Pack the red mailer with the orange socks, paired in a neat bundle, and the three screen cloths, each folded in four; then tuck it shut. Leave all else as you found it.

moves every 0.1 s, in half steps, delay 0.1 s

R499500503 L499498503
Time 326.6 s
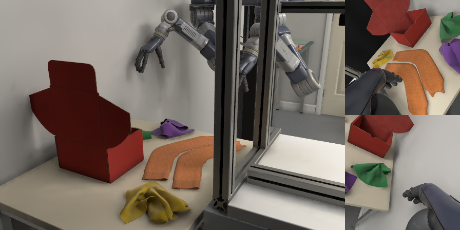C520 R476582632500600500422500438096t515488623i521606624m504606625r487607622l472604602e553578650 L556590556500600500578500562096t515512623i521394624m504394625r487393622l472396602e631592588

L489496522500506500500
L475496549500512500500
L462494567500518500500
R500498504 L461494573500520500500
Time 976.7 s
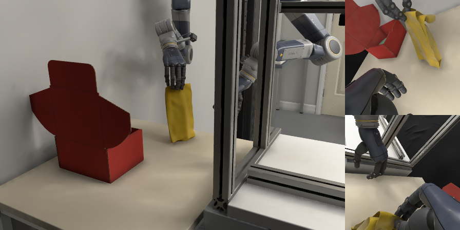C520 R505583559502599489523489403000t514537625i522552626m504551626r488547622l472549610e510571655 L547604538500600500598500520039t515480624i521426625m504426625r487425622l472424609e642558577

R499498510497528499500
R498498508497528499500
R499498507498528501500
R499500507500528500500
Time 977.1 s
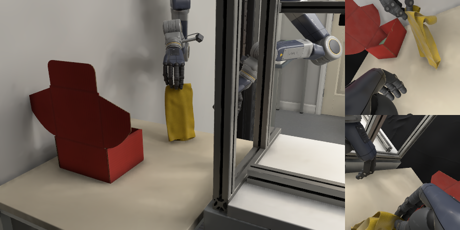C520 R505583560500599487502487401000t514537625i522552626m504551626r488547622l472549610e507569662 L547604538500600500598500520039t515480624i521426625m504426625r487425622l472424609e642558577

R499498507500530500500
R499498510498530501500
R499498510498528501500
R500498509500528500500
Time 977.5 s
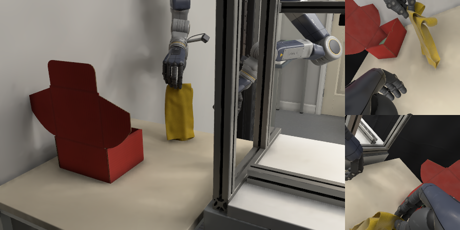C520 R504583562496599487480486403000t514537625i522552626m504551626r488547622l472549610e505569664 L547604538500600500598500520039t515480624i521426625m504426625r487425622l472424609e642558577

R499498507500528500500
R499500507498528501500
R500500509498528501500
R500498509500526500500
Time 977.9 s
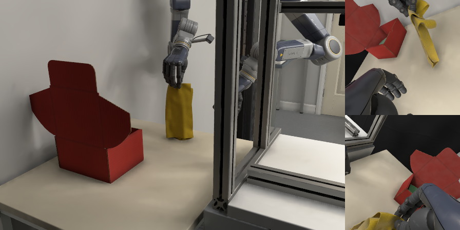C520 R504583563494599487460486410000t514537625i522552626m504551626r488547622l472549610e505569664 L547604538500600500598500520039t515480624i521426625m504426625r487425622l472424609e642558577

R498498505500516500500
R499500503500506500500
hold
hold
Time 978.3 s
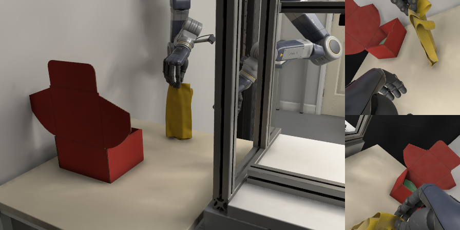C520 R504583563492599488451486414000t514537625i522552626m504551626r488547622l472549610e504569662 L547604538500600500598500520039t515480624i521426625m504426625r487425622l472424609e642558577

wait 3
R498504497
R494508490
R493510488
R493510488
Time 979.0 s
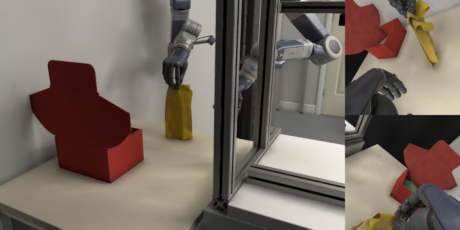C520 R503584562492599488451486414000t514537625i522552626m504551626r488547622l472549610e505569661 L547604538500600500598500520039t515480624i521426625m504426625r487425622l472424609e642558577

R491510489
R491510489
R492512486
R491514484
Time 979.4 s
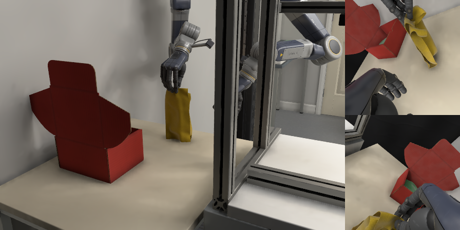C520 R501587559492599488451486414000t514537625i522552626m504551626r488547622l472549610e506570660 L547604538500600500598500520039t515480624i521426625m504426625r487425622l472424609e642558577

R491516484
R492516486
R490516487
R490516487
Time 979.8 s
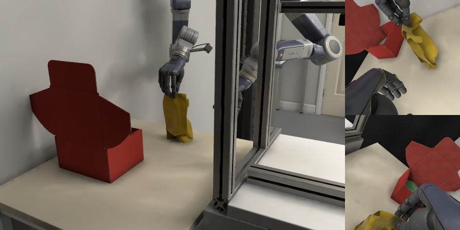C520 R499590555492599488451486414000t514537625i522552626m504551626r488547622l472549610e507570657 L547604538500600500598500520039t515480624i521426625m504426625r487425622l472424609e642558577

R489518485
R491516484
R492516486
R492516486
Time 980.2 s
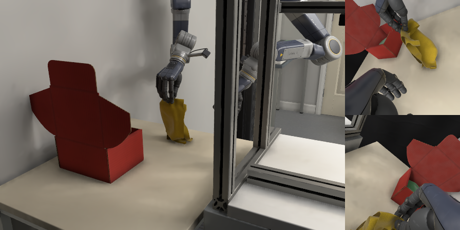C520 R497594551492599488451486414000t514537625i522552626m504551626r488547622l472549610e507571655 L547604538500600500598500520039t515480624i521426625m504426625r487425622l472424609e642558577

R489516485
R489516485
R489518485
R491518484
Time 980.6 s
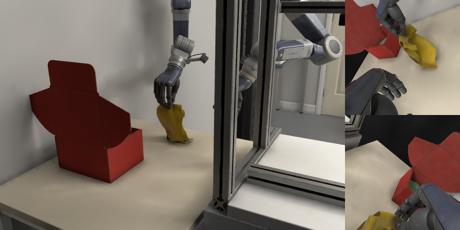C520 R495598547492599488451486414000t514537625i522552626m504551626r488547622l472549610e508571653 L547604538500600500598500520039t515480624i521426625m504426625r487425622l472424609e642558577

R491520484
R489520485
R489518485
R489518485
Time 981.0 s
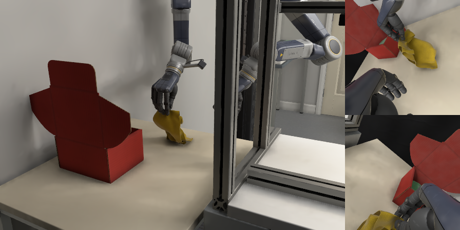C520 R493603543492599488451486414000t514537625i522552626m504551626r488547622l472549610e509571650 L547604538500600500598500520039t515480624i521426625m504426625r487425622l472424609e642558577

R489518485
R491518484
R491520484
R488520484
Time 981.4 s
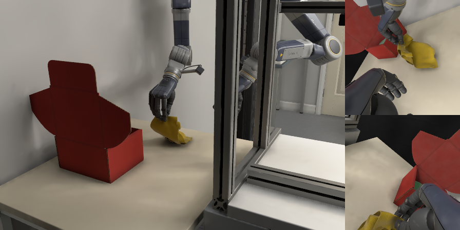C520 R491607540492599488451486414000t514537625i522552626m504551626r488547622l472549610e509572647 L547604538500600500598500520039t515480624i521426625m504426625r487425622l472424609e642558577

R489518485
R489518485
R489518485
R489518485
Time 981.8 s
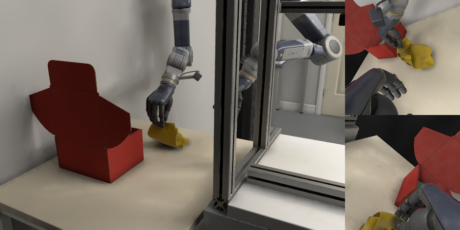C520 R488612536492599488451486414000t514537625i522552626m504551626r488547622l472549610e510572643 L547604538500600500598500520039t515480624i521426625m504426625r487425622l472424609e642558577

hold
R499502498
hold
hold
hold
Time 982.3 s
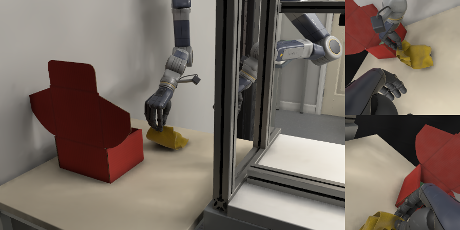C520 R487614534492599488451486414000t514537625i522552626m504551626r488547622l472549610e510572641 L547604538500600500598500520039t515480624i521426625m504426625r487425622l472424609e642558577

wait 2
R500500509502500499500
R503502514505500497500
R504502519504500495500
R504502519504500495500
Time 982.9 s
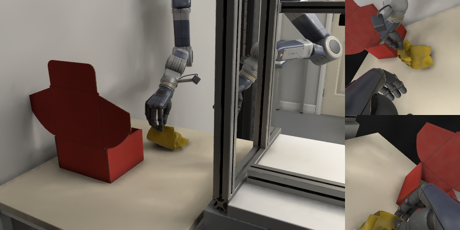C520 R488614536494599490451488414000t514537625i522552626m504551626r488547622l472549610e510572642 L547604538500600500598500520039t515480624i521426625m504426625r487425622l472424609e642558577

R504502519505500497500
R503504517505500497500
R505506518507500496500
R506508519507500496500
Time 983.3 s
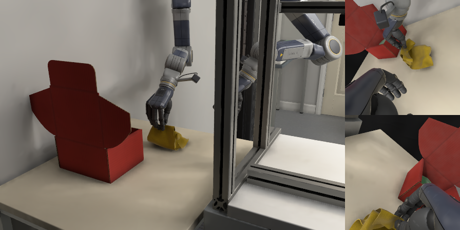C520 R489615539496600494450493413000t514537625i522552626m504551626r488547622l472549610e510572644 L547604538500600500598500520039t515480624i521426625m504426625r487425622l472424609e642558577

R506508519507500496500
R506510519507500496500
R506508519507500496500
R506508519507500496500
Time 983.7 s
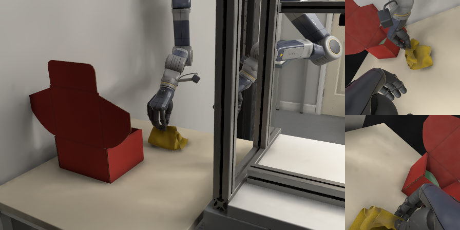C520 R490617543499600499450499413000t514537625i522552626m504551626r488547622l472549610e510572645 L547604538500600500598500520039t515480624i521426625m504426625r487425622l472424609e642558577

R506510519507500496500
R506510519507500496500
R506510519507500496500
R507512517505500497500
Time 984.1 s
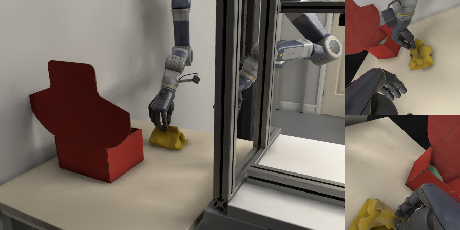C520 R492619547502600505450505413000t514537625i522552626m504551626r488547622l472549610e510572646 L547604538500600500598500520039t515480624i521426625m504426625r487425622l472424609e642558577

R506514515503500498500
R508512514505500497500
R508512514505500497500
R505512513505500497500
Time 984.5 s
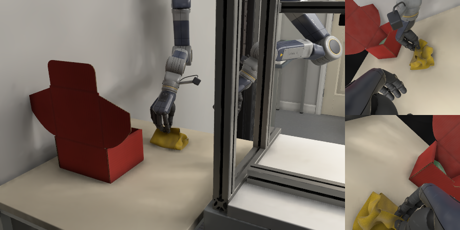C520 R493622550504600509450510414000t514537625i522552626m504551626r488547622l472549610e510572647 L547604538500600500598500520039t515480624i521426625m504426625r487425622l472424609e642558577

R506512515505500497500
R505512513503500496500
R503512510499500498500
R500512504497500502500
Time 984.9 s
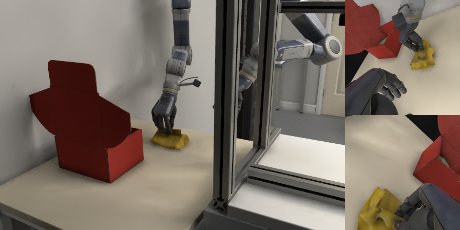C520 R495625553507599511451513414000t514537625i522552626m504551626r488547622l472549610e510572648 L547604538500600500598500520039t515480624i521426625m504426625r487425622l472424609e642558577

R501512502493500504500
R501512502493500504500
R501512502493500504500
R501512502493500504500
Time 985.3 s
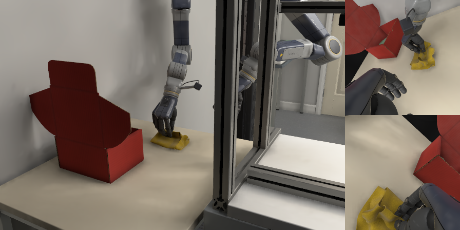C520 R495628553504600507450508414000t514537625i522552626m504551626r488547622l472549610e509571651 L547604538500600500598500520039t515480624i521426625m504426625r487425622l472424609e642558577

hold
R499502503498500501500
hold
hold
R498504501497500502500
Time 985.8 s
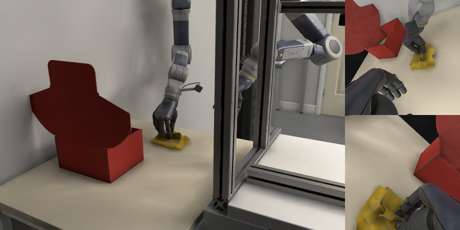C520 R495629553503600504450505413000t514537625i522552626m504551626r488547622l472549610e509571652 L547604538500600500598500520039t515480624i521426625m504426625r487425622l472424609e642558577

R498510501493500504500
R500512500491500505500
R500512500491500505500
R501510502493500504500
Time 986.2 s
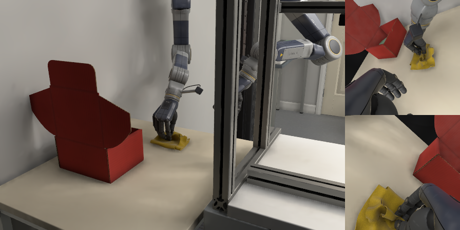C520 R494631552500600500450500413000t514537625i522552626m504551626r488547622l472549610e509571654 L547604538500600500598500520039t515480624i521426625m504426625r487425622l472424609e642558577

R500508504
R501508506t502509498i499496499m500499499r500502500l500502500
R502508508t501504499i499501499m500503499r500507500l500506500
R501506511503500501500t501497500i500510501m500509499r500512500l500512500
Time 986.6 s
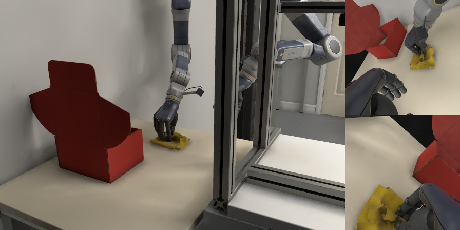C520 R494632552498600497450496413000t514537625i521552626m504551626r488547622l472549609e508571655 L547604538500600500598500520039t515480624i521426625m504426625r487425622l472424609e642558577

R501506511t501499500i500506500m500504499r500508500l500507500
R500506509502500499500t502492500i500512498m500510500r500509499l500507500
R502502508t501496500i500509497m500503500r500502500
R503502510t501488500i500518496m500510500r500508500l500507500
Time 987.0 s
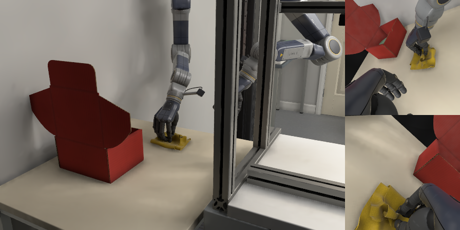C520 R495633553498600498450497413006t515537624i521556627m504558625r488558622l472559609e508571656 L547604538500600500598500520039t515480624i521426625m504426625r487425622l472424609e642558577

R503500510502500499500t500492500i501513498m500504500r500503500
R503500510t500487500i500507501m500510501r500508500l501509500
R504500507t500487500i500501502r500508500l501509500
R504500507t500488500
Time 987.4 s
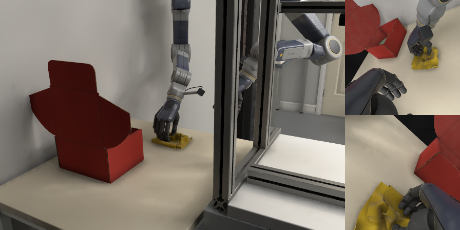C520 R495633555499600499450499413028t515527624i521572624m504567625r488565621l472567610e508570657 L547604538500600500598500520039t515480624i521426625m504426625r487425622l472424609e642558577

R505500509t500488500i500502501m500505500r500507500l500506500
R503500510m500505500
R502500508t500491500i500505500m500508500r500505500l500505500
R504500507i500505500m500505500
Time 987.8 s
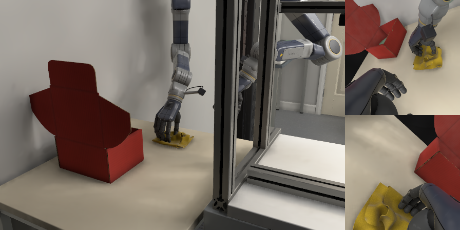C520 R496633556499600499450499413044t515514624i521573626m504574625r487574622l473576610e508570658 L547604538500600500598500520039t515480624i521426625m504426625r487425622l472424609e642558577

R504500507t500496500i500505500m500502500
Rt500499500i500502500r500501500
Rt500505501i500497500m500499500r500495500l500495500
Rt500511500i500494499m500498499
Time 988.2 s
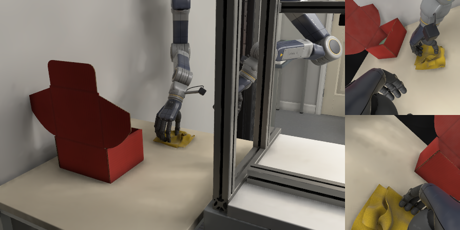C520 R497633557499600499450499413053t515510624i521578626m504578625r487577622l473579610e508570659 L547604538500600500598500520039t515480624i521426625m504426625r487425622l472424609e642558577

Rt500512500
Rt500510499i500496499m500498499r500497500l500498500
Rt500505499i500497500m500498500r500497500l500497500
Rt500501500m500497501r500497500l500496500
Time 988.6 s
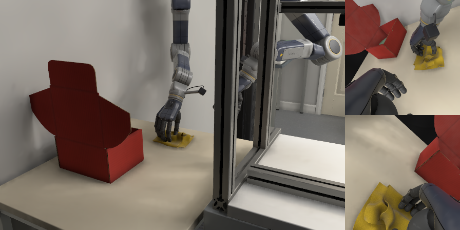C520 R497633557499600499450499413038t515521624i521572625m504576624r487572622l473574610e508570659 L547604538500600500598500520039t515480624i521426625m504426625r487425622l472424609e642558577

Rt500499501r500497500
Rl500498500
Rm500498500r500497500l500498500
Ri500499501l500497500
R501502502503500498500m500498500r500498500
R501502502505500497500r500498500
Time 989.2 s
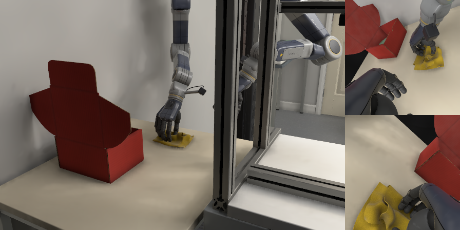C520 R497633557499600499450499413034t515522624i521570625m504572625r488566622l473569610e508570659 L547604538500600500598500520039t515480624i521426625m504426625r487425622l472424609e642558577

R500502500505500497500i500498500m500498500l500498500
R499504503505500497500t500501500
R501504506t500499500i500502500m500501500r500503500l500503500
R502504508t500498500i500504500m500503500r500507500l500507500
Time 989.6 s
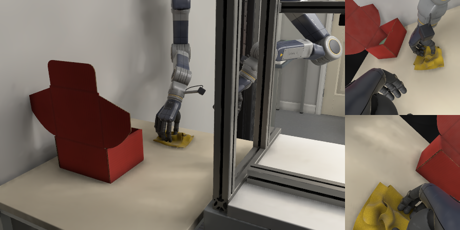C520 R497633557501600503450503413033t515522624i521569626m504570625r488565622l472566610e508570657 L547604538500600500598500520039t515480624i521426625m504426625r487425622l472424609e642558577

R503504510500500500500t500490500i500513500m500511500r500512500l500516500
R503504510498500501500t500497500i500505500m500503500r500508500l500508500
R505504509t500490500i500513500m500511500r500512500l500512499
R504504507t500495500i500507500m500505500r500505500l500503499
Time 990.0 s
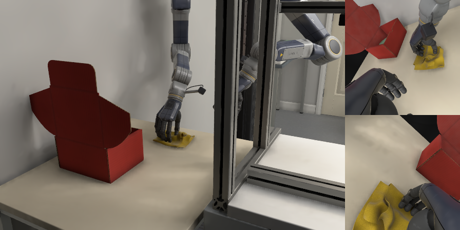C520 R497633558501600502450502413044t515517624i521576625m504577625r488575622l472579610e508570658 L547604538500600500598500520039t515480624i521426625m504426625r487425622l472424609e642558577

R503504510500500500500t500486500i500515499m500513500r500511500l501507500
R503504510t500492500i500508500m500506501r500502500l500501500
R503504510t500484499i500514499m499513500r500508500l501505499
R503504510t500489499i501507499m499508500r500503500l500504499
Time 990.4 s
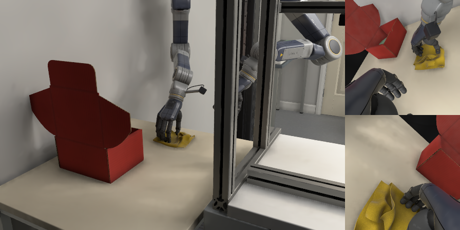C520 R498633559501600501450502413061t515511624i521588625m504586625r487585622l473586610e508570659 L547604538500600500598500520039t515480624i521426625m504426625r487425622l472424609e642558577

R503504510500500500500t501485499i501509499m499512500r500507500l500505499
Rt500496500i500500501m500509500
R502504503t500502501i500497501l500502499
R502504503500500500500m500503500r500499500l500501500
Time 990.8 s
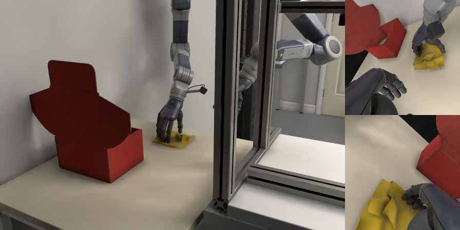C520 R499633560500600501450501413086t515496624i521597624m503596625r487591622l473591608e507570661 L547604538500600500598500520039t515480624i521426625m504426625r487425622l472424609e642558577

Rt500508501i500494501m500497501r500496500l500499501
Rt500510501i500494501m501495501
Rm501495501
Ri500495500m500495500r500499500
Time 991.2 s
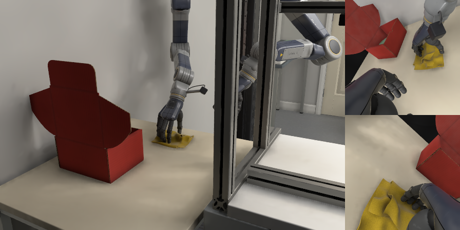C520 R499633560500600500450500413074t515505625i521592626m504596625r487589622l473590609e507570661 L547604538500600500598500520039t515480624i521426625m504426625r487425622l472424609e642558577

Rt500503500m500496500r500498500l500499500
Rm500496500l500498500
Rt500500499i500497500r500497500l500497500
Rm500497500r500497500
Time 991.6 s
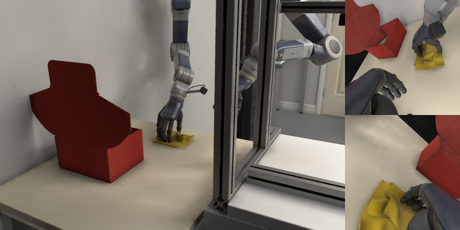C520 R499633560500600500450500413065t515510625i521588626m504592625r487587622l473589609e507570661 L547604538500600500598500520039t515480624i521426625m504426625r487425622l472424609e642558577

Rr500497500l500497500
Ri500497500m500497501r500497500l500497500
Rm500497501r500497500
R500502504l500498500
R500498504m500497500r500498500
R500494504
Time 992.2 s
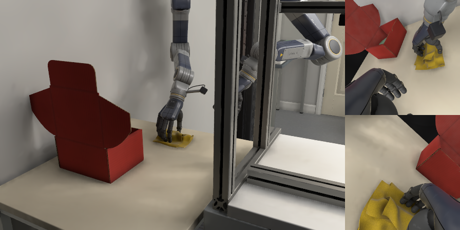C520 R499633560500600500450500413063t515509624i521586625m504588625r488582622l473583609e507570661 L547604538500600500598500520039t515480624i521426625m504426625r487425622l472424609e642558577

R501488502i500499500l500499500
R501484502i500499500m500499500r500499500
R501484502t500493500i500506500m500505500r500511500l500510499e491500500
R501486502t500497500i500503500m500501500r500507500l500506500
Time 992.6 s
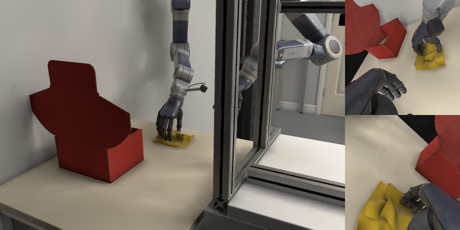C520 R499631560500600501450501413061t515509624i521584625m504586625r488580622l473582609e507569661 L547604538500600500598500520039t515480624i521426625m504426625r487425622l472424609e642558577

R499490498t500496500i500504500m500502500r500507500l500506499
R497496495t500502500i500498500m500498500r500499500l500499500
R497498495502500499500t500505500m500499500
R497498495t500502500i500499500m500498500r500499500l500497501
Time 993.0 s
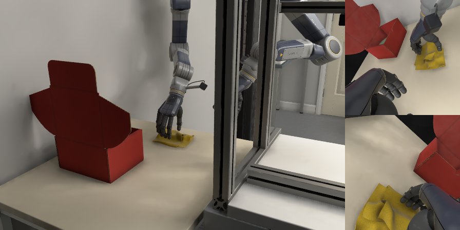C520 R499629560500600501450501413068t515505624i521588626m504588625r488589622l473590609e506570661 L547604538500600500598500520039t515480624i521426625m504426625r487425622l472424609e642558577

R497498495t500502500m500499500r500497500
R497498495t500505500i500497500m500498500r500494500l500495500
R497498495t500504500i500496500m500495500r500496500
R497498495502500499500t500504500i500496500m500495500r500495500l500497500
